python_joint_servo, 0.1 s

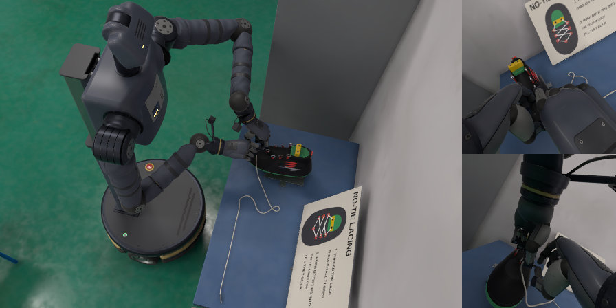R joints 1 8 -52 114 -54 -53 66, 473 35 137, 66 18 -73, 75 0 67, 1, tips 18 34 106, 18 56 109, 7 45 65, -10 42 57, -21 41 52. L joints 67 40 -90 120 36 -71 91, 467 57 130, -9 -22 -97, -100 3 9, 0, tips 18 -39 106, 19 -54 108, 7 -44 64, -10 -41 57, -22 -42 52. Torso joints 758. Base. Camera 519 -817 1637, -8 48 -87, 97 23 4
right.servo_j([0.023, 0.144, -0.902, 1.991, -0.948, -0.932, 1.144])
right.gripper.move(0.001)
right.move_thumb(0.018, 0.034, 0.106)
right.move_index(0.018, 0.056, 0.109)
right.move_middle(0.007, 0.045, 0.065)
right.move_ring(-0.010, 0.042, 0.057)
right.move_little(-0.021, 0.041, 0.052)
left.servo_j([1.165, 0.691, -1.572, 2.095, 0.623, -1.238, 1.586])
left.gripper.move(0.000)
left.move_thumb(0.018, -0.039, 0.106)
left.move_index(0.019, -0.054, 0.108)
left.move_middle(0.007, -0.044, 0.064)
left.move_ring(-0.010, -0.041, 0.057)
left.move_little(-0.022, -0.042, 0.052)
torso.move(0.758)
base.move(0.000, 0.000, 0.000)

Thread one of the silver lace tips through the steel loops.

right.gripper.move(0.007)
right.move_thumb(0.018, 0.032, 0.106)
right.move_index(0.018, 0.061, 0.108)
right.move_middle(0.007, 0.045, 0.069)
right.move_ring(-0.010, 0.041, 0.061)
right.move_little(-0.021, 0.041, 0.055)
left.move_thumb(0.018, -0.044, 0.103)
left.move_index(0.020, -0.048, 0.105)
left.move_middle(0.007, -0.044, 0.063)
left.move_ring(-0.011, -0.042, 0.057)
left.move_little(-0.021, -0.041, 0.052)
